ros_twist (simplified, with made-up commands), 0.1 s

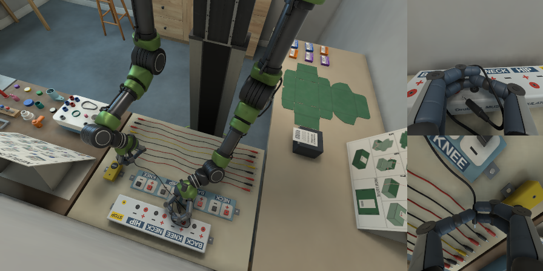R 412 -223 36, 9 2 -100, 75 -66 6, 0, tips 0 -9 126, 12 8 130, -12 8 130. L 597 36 70, 99 -9 -11, -10 -99 -9, 0, tips 0 -1 126, 12 0 130, -12 -2 130. Base. Camera 664 124 810, -52 -10 -85, -28 96 6

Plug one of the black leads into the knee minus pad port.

right_twist: {linear: {x: 0.005, y: 0.003, z: 0.089}, angular: {x: 0.36, y: -0.65, z: -0.16}}
right_gripper: {position: 0.000}
right_thumb: {thumb_x: 0.000, thumb_y: 0.000, thumb_z: 0.000}
right_index: {index_x: 0.000, index_y: 0.000, index_z: 0.000}
right_middle: {middle_x: 0.000, middle_y: 0.000, middle_z: 0.000}
left_twist: {linear: {x: 0.000, y: 0.000, z: 0.000}, angular: {x: 0.00, y: 0.00, z: 0.00}}
left_gripper: {position: 0.000}
left_thumb: {thumb_x: 0.000, thumb_y: 0.000, thumb_z: 0.000}
left_index: {index_x: 0.000, index_y: 0.000, index_z: 0.000}
left_middle: {middle_x: 0.000, middle_y: 0.000, middle_z: 0.000}
cmd_vel: {linear: {x: 0.000, y: 0.000}, angular: {z: 0.00}}
